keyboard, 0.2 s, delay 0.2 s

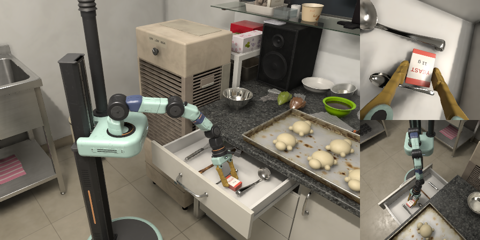R 213 901 1041, 35 87 -36, -71 0 -70, 49. Camera 1593, 0 50 87, 100 0 0

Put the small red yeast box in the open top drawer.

> z17
